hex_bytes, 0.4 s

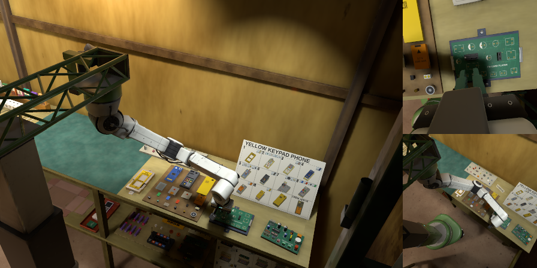R 177 1168 1049, 12 93 33, 94 0 -34, 17. Base. Camera 2084, 4 57 82, 100 -7 0

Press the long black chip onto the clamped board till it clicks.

A8E45C84C8C965A54CBE4800800800
